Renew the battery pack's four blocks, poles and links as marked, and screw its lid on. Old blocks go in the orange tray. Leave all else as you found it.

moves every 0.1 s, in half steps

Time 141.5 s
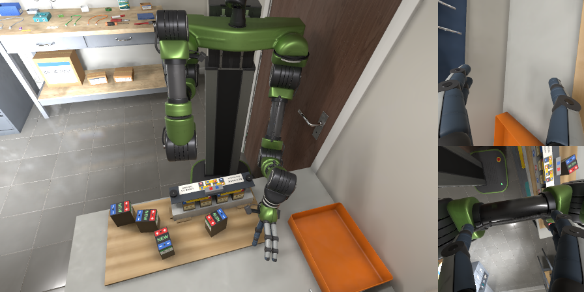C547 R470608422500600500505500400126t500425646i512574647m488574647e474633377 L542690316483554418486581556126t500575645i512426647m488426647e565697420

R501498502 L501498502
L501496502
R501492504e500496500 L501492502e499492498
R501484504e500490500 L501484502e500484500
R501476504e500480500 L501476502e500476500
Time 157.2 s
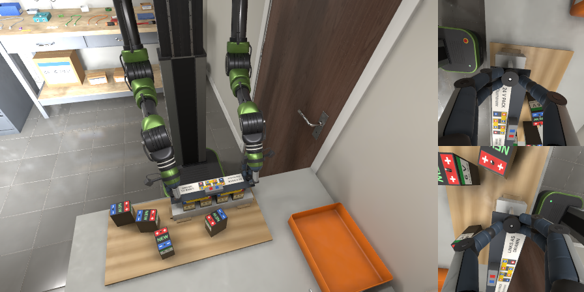C547 R464683362500600500448500585025t500479645i512521646m488521646e423616457 L536683382500600499528500404023t500521646i512480647m488480647e523616485

Rt500505500i500496500m500496500 Lt500501499i500505500m500505500
R499498502500498500500t500499500i500499500m500496500 L499500504500498500500t500491497i500506498m500505498
R499498502500488500500t500499500i500501500m500496500 L499498502500488500500t500473489i500517493m500517493
R499500502500472500500t500509497i500494498m500495498 L499498502500472500500t500460477i500528486m500527486
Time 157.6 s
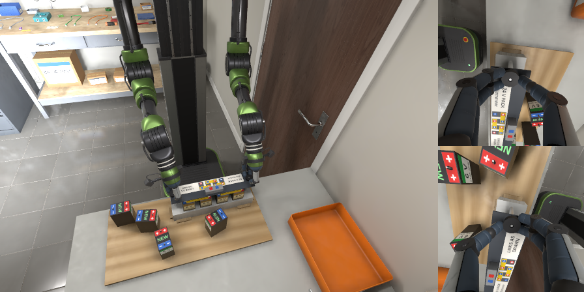C547 R464683362500600500444500583024t500479646i512521647m488518647e423616457 L536683382500600500532500405020t500519645i512482646m488483646e523616485

R499500502500452500500t500526488i500481493m500484493 L499498502500452500500t500458472i500531483m500531483
R499498502500434500500t500532483i500475490m500478490 L499498504500434500500t500459473i500532483m500531484
R499498504500412500500t500533480i500474488m500474488 L500496506501412498500t500461475
R498496506500396500500t500535478i500472487m500472486 L500496506501394498500
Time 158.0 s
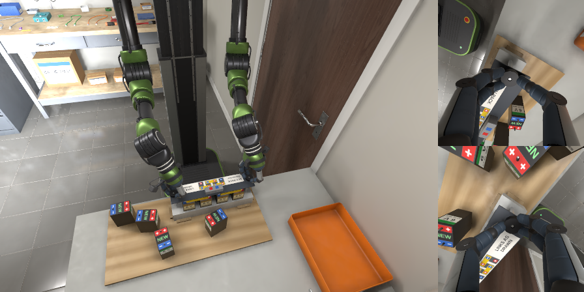C547 R464683362499600500414499551017t500483644i512518646m488517646e423615454 L537683382499600500569501427018t500518644i512482646m488484645e521615482

R497496503500386500500t500538475i500469484m500469484 L500496506501384498500
R497496503501382498500 L500496506499382498500
R497496503501382498500 L500496506499382498500
R497496503501382498500t500537476 L500496506501380498500
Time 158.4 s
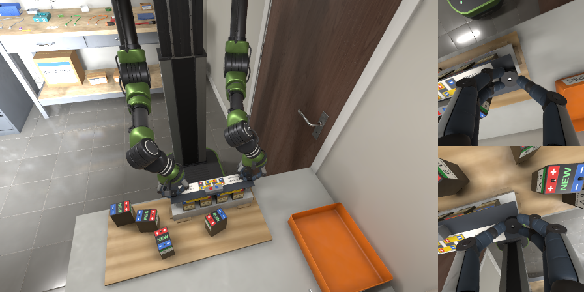C547 R464683362499600500402499481017t500484644i512518645m488517645e424611443 L537683382500600499600500492018t500517644i512482646m488484645e520610471

R498496501501382498500 L498496506501380498500
R498496501502382499500 L498496506502382499500
R498496501502382501500 L496496505502382499500
R498496501502384501500 L496496505502384501500
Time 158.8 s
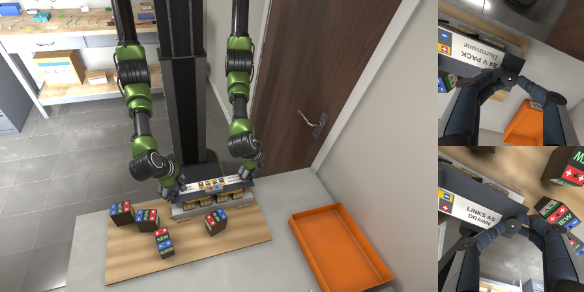C547 R464683363499600499440499420017t500484644i512518645m488517645e429602430 L537683382500600500579500561018t500518644i512482646m488484645e521601456

R498496501502394501500 L496496505502396501500
R498496501502410499500 L495496503502410501500
R500494500500432500500 L495496503502432501500
R500496500500450500500 L495496503500450500500
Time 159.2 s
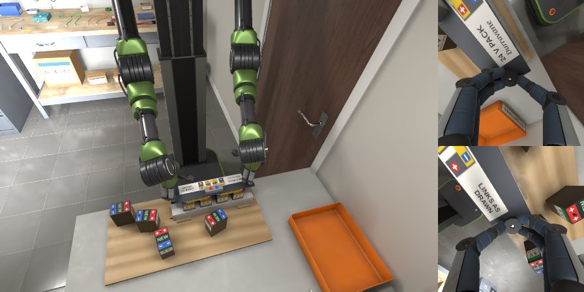C547 R463683363500600500488500401017t500484644i512518645m488517645e435594421 L537683383500600500538500593017t500518644i512482646m488484645e524592446

R500496500500470500500 L495496503500470500500i500533482m500529485
hold
hold
hold
R500494500t500529484i500476490m500476489 Lt500470484i500526488m500523490
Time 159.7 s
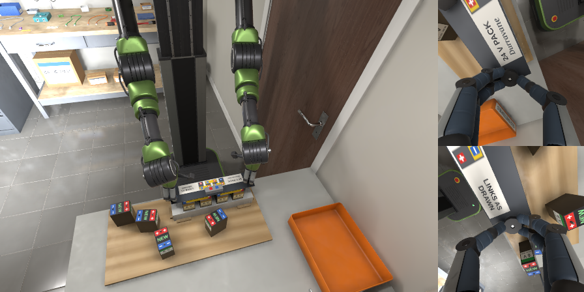C547 R463683363500600500497500400017t500484644i512518645m488517645e436591419 L537683383500600500529499596018t500518644i512482646m488484645e525590444

R500492500499502502500t500511496i500491497m500491497 L496494501500504500500t500489496i500510497m500508497
R502492501499516502500t500499500i500501500m500501500 L496492501500516500500t500501500i500499500m500499500
R502490499500534500500t500498500i500502500m500502500 L496490499500534500500t500502500i500498500m500498500
R502486499498556499500t500498500i500503500m500503500 L498488499500556500500t500502500i500497500m500497500
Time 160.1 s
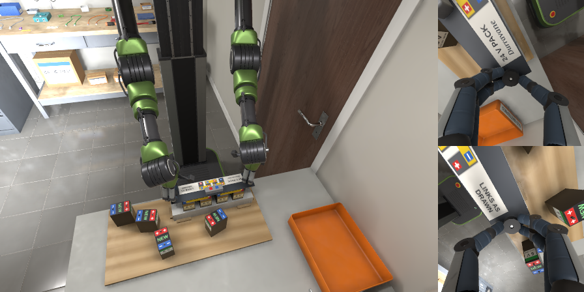C547 R464683362500600500485500401023t500479645i512519646m488520646e435593420 L537683382500600501541499591023t500522645i512480646m488483646e524591445

R501484498498578499500t500498499i500504500m500504500 L498484499498578499500t500502499i500496500m500496500
R501484498499602502500t500493500i500508501m500508501 L498484501498602501500t500507500i500492500m500491501
R500484500500622500500t500492500 L499484502500622500500t500509500m500491501
R499488504500632500500t500493501 L501488502500632500500t500506501
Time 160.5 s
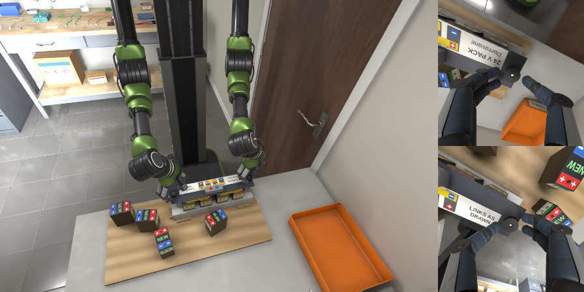C547 R464680361499600500428499431037t500472645i512526646m488526647e430601428 L536680382500600500588500547038t500529645i512473646m488475646e521601456

R498492508501636498500t500497501i500503500m500503500 L501492504501636498500m500496500
R500498508501638498500 L500498506499638498500
R500504506498638499500 L500504506499638498500
R501508504498638499500 L500508506498638499500
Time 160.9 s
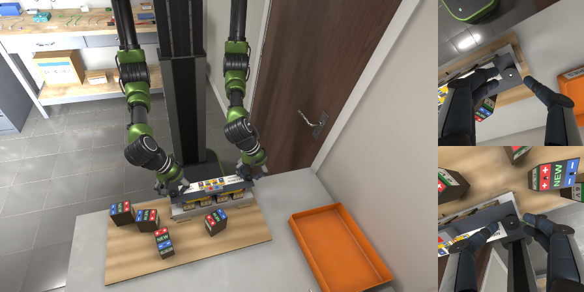C547 R464680362499600501400499510041t500470646i512528646m488528647e424611444 L536680382500600500593500464041t500530645i512472646m488472646e520611472

R499512504498634499500 L501512504498634499500
R499514502498620499500 L501514502498620499500
R499514502498602499500 L502514501498602499500
R502508501498578499500 L501510498498578501500
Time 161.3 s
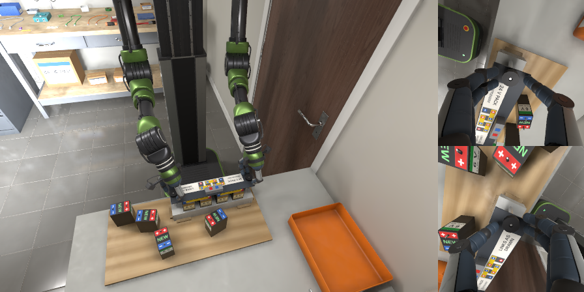C547 R463683362500600501432499573041t500470646i512528646m488528647e423616455 L536682382500600500546500411041t500530645i512472646m488472646e522615483

R502502501498556499500 L500504500498556501500
R499500502498532499500 L499500502498532499500
R499500502 L499498502
R499498502499504502500 L499498502500504500500
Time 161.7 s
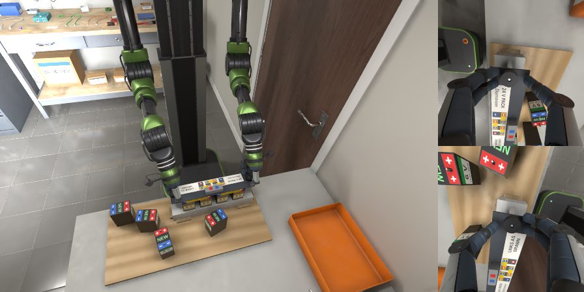C547 R464683362500600500448500585041t500470646i512528646m488528647e423616457 L536683382500600499528499404041t500530645i512472646m488472646e522616485

hold
hold
R499498502500500500500
Rt500504500i500496500m500496500 Lt500496500i500504500m500504500
R499500504t500508500i500493500m500493500 L499498504t500492500i500507500m500507500
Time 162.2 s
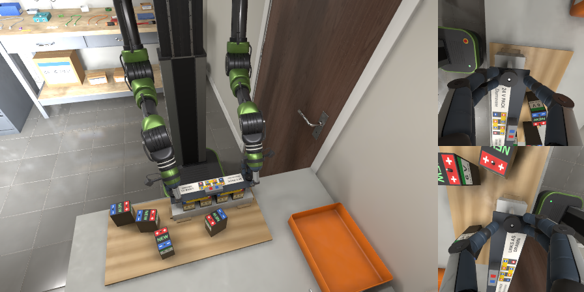C547 R464683362500600500448500585040t500471646i512528646m488528647e424616457 L536683382500600500528500404040t500529645i512472646m488472646e523616485

R499500504500498500500t500511497i500492498m500492498 L498500506502498501500t500489497i500508498m500508498
R499500504500496500500t500503500i500498500m500498500 L498500506502496501500t500498500i500502500m500502500
R499498502500494500500t500504500i500496500m500496500 L499500504500494500500t500496501i500504501m500504501
R499498502500484500500t500498501i500498501 L499498502500484500500t500503501
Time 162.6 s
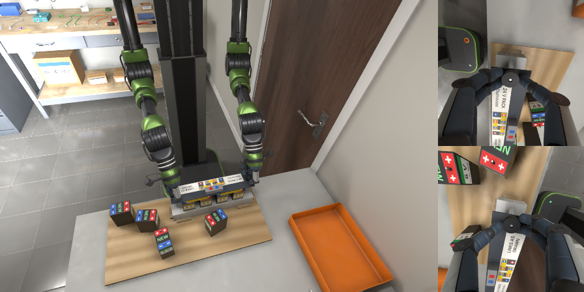C547 R464683362500600500446500584027t500478645i512522646m488522646e423616457 L536683382500600500530500404027t500523645i512478646m488478646e523616485

R499498502500470500500i500497501m500496501 L501498502500470500500
R499500502500450500500t500509497i500494498m500494498 L501498502500450500500t500486495i500510497m500510497
R499500502501432498500t500522491i500485495m500486495 L499500502500434500500t500476491i500516494m500516494
R499498502501412498500t500526488i500482492m500483492 L499498502500412500500t500474489i500518492m500518492
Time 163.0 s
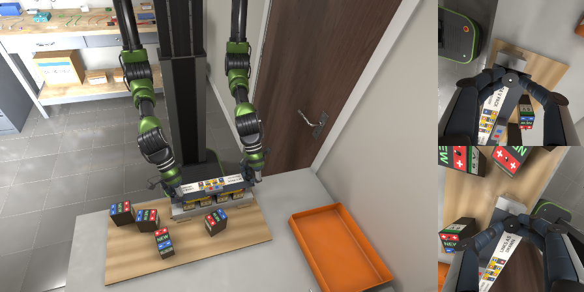C547 R464683362499600500425499567020t500481644i512518646m488517646e423615455 L537683382499600500554501416020t500520644i512482646m488482646e522615483

R501498504501396498500t500518492i500487495m500488495 L499498504500396500500t500478490i500517493m500516493
R499496504501386498500t500520492i500485495m500486495 L499498504501384498500t500481492i500515494m500514494
R499496504501382498500t500521491i500484494m500485494 L499498504501382498500t500482493i500514494m500513495
R499496504501380498500 L499498504501380498500t500483494i500513495
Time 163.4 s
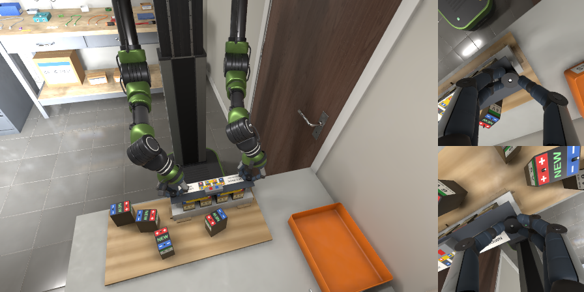C547 R464683362499600500400499505018t500482644i512518646m488517645e424612445 L537683383499600500595501469020t500519644i512482646m488483646e520612474

R499496504501380498500 L499498504501380498500m500512496
R499496502500380500500 L499496504501380498500
R499496502500382500500 L499496504500382500500t500485495i500512496m500511496
R499496502500382500500t500519492m500486495 L499498504500382500500t500484494
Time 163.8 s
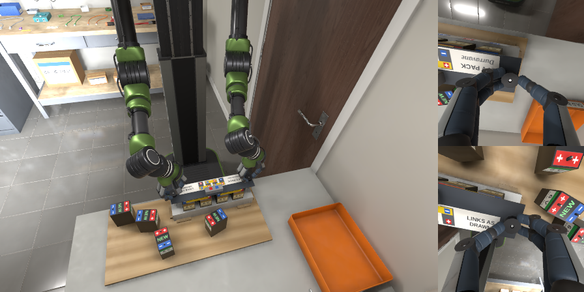C547 R464683362500600499423499436018t500482644i512518645m488517645e428604432 L537683383500600499591500542020t500520645i512482646m488483646e520604460

R499496502502382501500 L499498502500382500500t500483494i500513496m500512496
R499496502502380501500 L499498502502382501500
R499496502502380501500i500485495 L499496502502382501500
R499496502500380500500 L499496504500380500500
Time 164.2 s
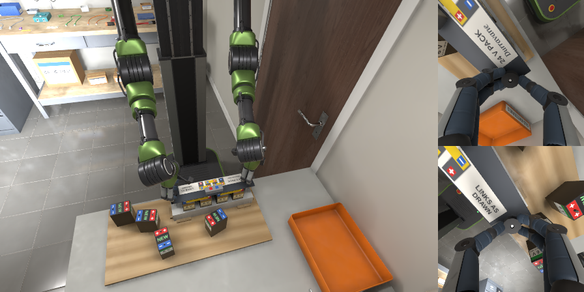C547 R463683362500600500487500401018t500482644i512518645m488517645e435593420 L536683383500600500539500592020t500520645i512482646m488483646e524592446

R499496502499380502500 L499496504500380500500
R501496502499380502500 L499498504499380502500t500485494i500511496m500510496
R501496502499380502500 L499496502499380502500t500485495
R501496502499380502500 L499496502498382501500t500486495m500510497
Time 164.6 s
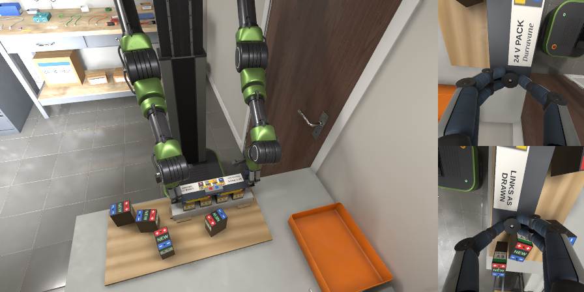C547 R463683362501600500557500418018t500482644i512518645m488517645e442589419 L536683383501600500466500594020t500520645i512482646m488483646e530588443

R501496502498380501500 L499498502498382499500
R501496502498380501500t500518492i500487495m500487495 L499498502498382499500
R501496502498380499500t500518493 L499498502499380502500
R501496502498380501500m500488496 L499498502499380502500
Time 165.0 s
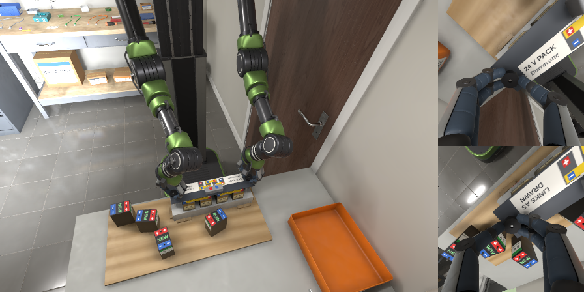C547 R463683362501600501598499478018t500482644i512518646m488517645e441599431 L536683383501600501411501546020t500520645i512482646m488482646e533599455

R501496502498378501500 L499498502498380501500i500510496
R501496502498378501500 L499498502498382499500
R501496502498378499500 L499498504498382499500i500509497m500509497
R501496502496380499500 L501498502500382500500i500510497
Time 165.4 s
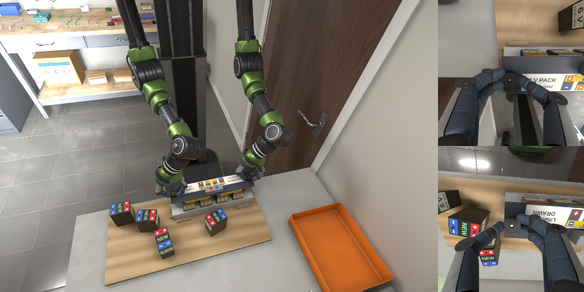C547 R463683362500600502586499551019t500482644i512518646m488517645e436609444 L536683382501600501404501473020t500520645i512482646m488482646e531609469

R501496504496380499500t500517493i500488496m500489496 L501498502498382501500m500510496
R501496504496380499500 L501498504498382499500
R501496504496382499500i500489496 L499498504498384499500
R501496504496394499500 L499496502498394499500
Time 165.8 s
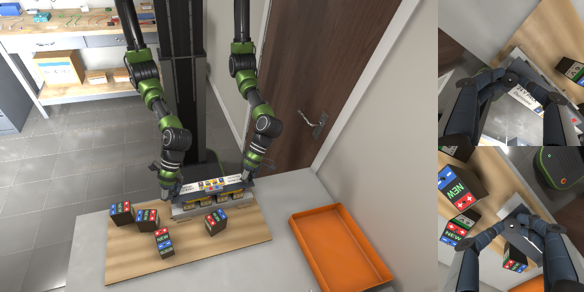C547 R463683362500600502529498596019t500481644i512518646m488517645e429614454 L536683382500600501447501415020t500520645i512482646m488482646e527614481

R501496504496410499500t500516494 L499496502498410499500
R501496502496430499500 L499498502498432499500
R501496502496450499500 L499498504498452499500
R499496502499470498500 L499498504498472499500
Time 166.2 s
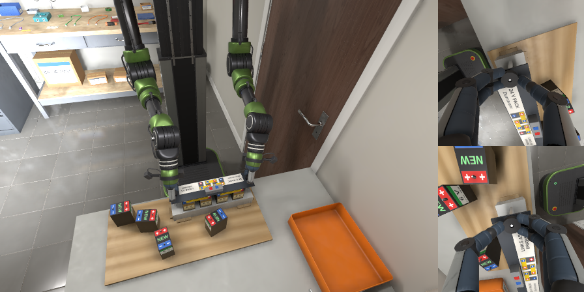C547 R464683362499600501482499598019t500481644i512518646m488517645e425616457 L536683382500600500491500400020t500519645i512482646m488482646e524616485

hold
L499498502500496500500
R499496502498500499500 Lt500491497i500508497m500506498
Rm500490496
hold
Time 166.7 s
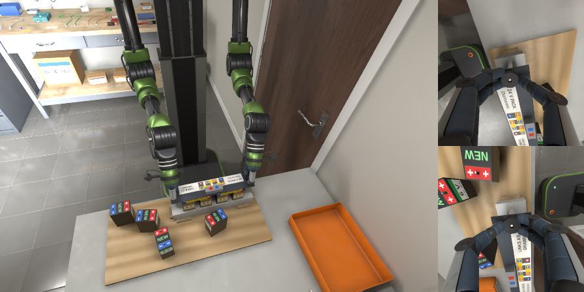C547 R464683362500600501477499597019t500481644i512518646m488517645e425616457 L536683382500600500497500400021t500520645i512481646m488482646e524616485

Rt500512496i500492498m500493498 L499496504t500493498i500506498m500505499
Rt500504499i500497499m500497499 Lt500498499i500502499m500502499
R499494504498504499500t500499500i500501500m500501500 L499494504500502500500t500501500i500499500m500499500
R499492504498516499500t500498500i500502500m500502500 L499494504500516500500t500502500i500498500m500498500
R499492502498532499500t500497500i500503500m500503500 L498492501500532500500t500503500i500497500m500496500
R499488502500556500500t500497500i500504500m500504500 L499490502500556500500t500504500i500496500m500495500
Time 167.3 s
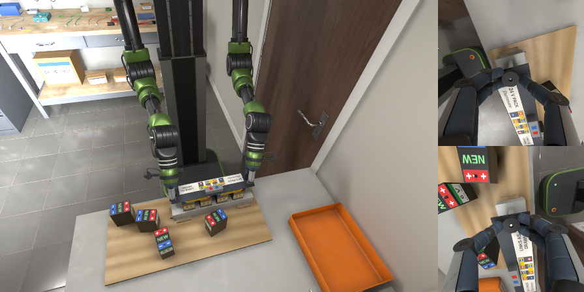C547 R463682362500600500485500599024t500478645i512520646m488519646e425616458 L536682382500600500488500401026t500522645i512479646m488480646e524616485

R499488502500576500500t500492500i500507500m500508500 L499488502500576500500t500507500i500492500m500492500
R500486500500602500500t500491500i500507500 L499486502500602500500
R500486500500620500500t500495500m500506500 L499486502500620500500
R501488498499632502500 L501488498500632500500
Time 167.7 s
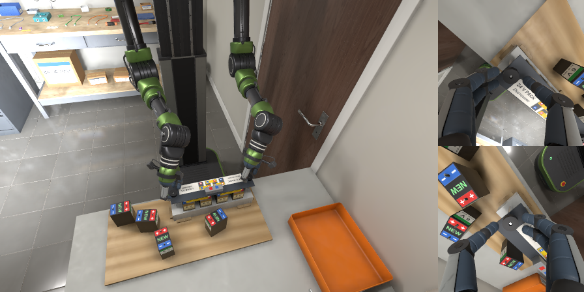C547 R463680362501600501542499591040t500470645i512527646m488526646e429614453 L536680383501600501436501423039t500529645i512472647m488473646e527614480

R501492498499636502500 L499492498499636502500
R501494496499636502500m500501501 L499494498499638502500
R501496498499636502500 L499496498499636502500
R501496498500636500500 L498496499502636501500
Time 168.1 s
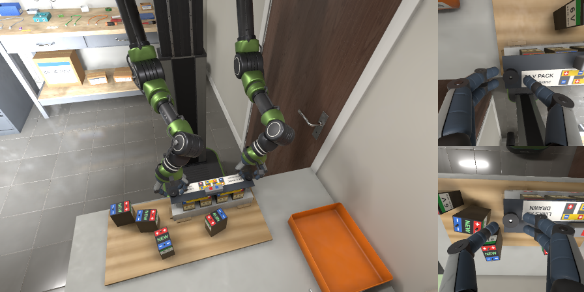C547 R464680361501600500596499528041t500470645i512528646m488528647e438606440 L536680382501600500400501498041t500529645i512471647m488472646e532606465

R501496498500636500500 L498496499502636501500
R501496498502636501500 L498496499502636501500
R498496499502636501500 L498496499502636501500
R498496501502636501500 L498496501502636501500
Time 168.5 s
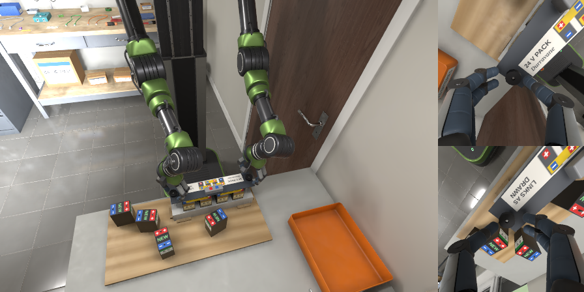C547 R464680360501600499584499446041t500470645i512528646m488528647e443594425 L537680381500600500433501574041t500529645i512471647m488472646e532594449

R497496503502638501500 L499494504500636500500
R496494505502638501500 L498494506500636500500
R498494506500636500500 L498494508500638500500
R497496510500636500500 L498496508501638498500
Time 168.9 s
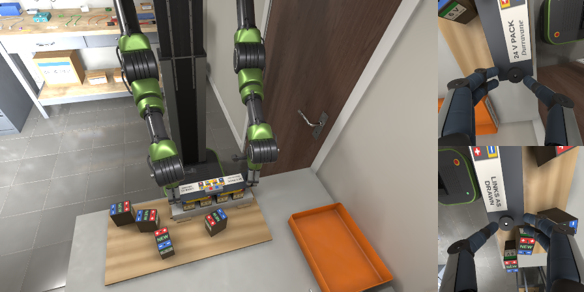C547 R465680360499600500514500401041t500470645i512528646m488528647e439589418 L537680381499600499512501599041t500529645i512471647m488472646e527590444

R497496510501636498500 L499496510501636498500
R497496510501636498500 L499496510501636498500
R497498510499636498500 L500498508501636498500
R497498510500636500500 L502498509501636498500
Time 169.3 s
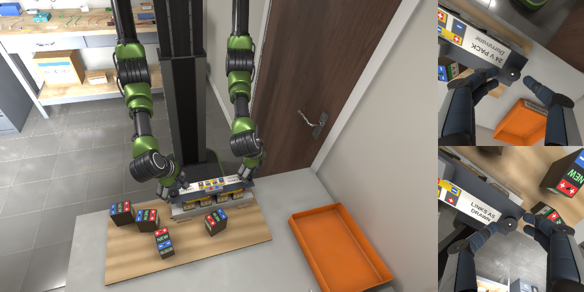C547 R464679361499600500435499424041t500470645i512528646m488528647e429601428 L536679382499600500583501556041t500529645i512471647m488472646e521601456

R500498508500638500500 L502500509499636498500
R500500506500638500500 L502502507498636499500
R500504508498636499500 L500504506498636499500
R498508506498636499500 L499508504500636500500
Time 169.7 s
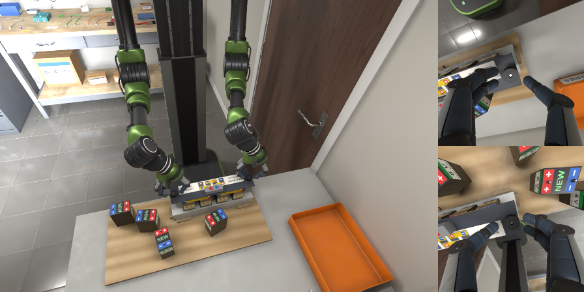C547 R464680362499600501400499500041t500470645i512528646m488528647e424611444 L536680382499600500597501474041t500529645i512471647m488472646e520611473

R499512504498632499500 L499512504498634499500
R499514502496620499500 L501514502498620499500
R499514502496602499500 L502512501496602499500
R502508501498578499500 L502508501498578499500
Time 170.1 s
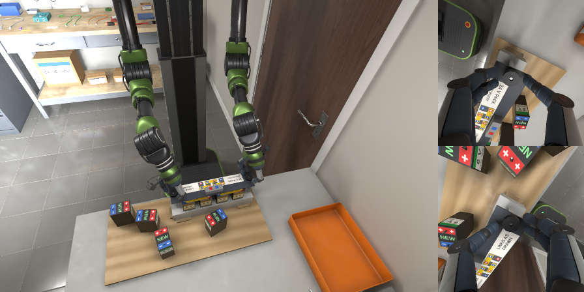C547 R463682362500600501428499569041t500470645i512528646m488528647e423616455 L536682383500600501552501414041t500529645i512471647m488472646e522615483

R502504501498556499500 L500502500498556501500
R500500500498532499500 L499500502498532501500
hold
L499498502500504500500
